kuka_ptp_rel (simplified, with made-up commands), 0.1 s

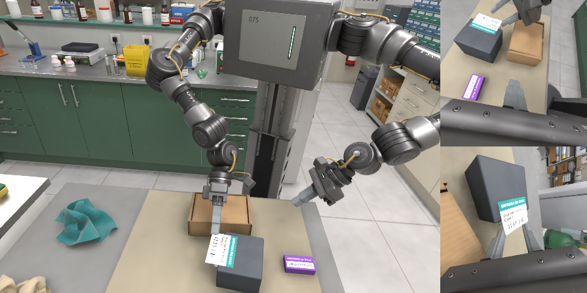R joints 76 -3 -120 76 -26 -44 42, 623 78 109, 68 28 -68, 62 27 74, 37. L joints 75 63 -113 118 -21 -9 66, 447 248 148, 29 -57 -77, -90 -44 0, 0. Torso joints 917. Camera 1036 288 682, -75 -38 -55, -47 88 4

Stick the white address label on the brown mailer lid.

R: PTP_REL {A1 0.03, A2 -0.19, A3 -0.39, A4 -0.49, A5 0.41, A6 0.48, A7 0.11}
R: GRIP(1.8)
L: PTP_REL {A1 -0.11, A2 -0.05, A3 -0.02, A4 -0.29, A5 0.11, A6 0.23, A7 -0.12}
L: GRIP(0.2)
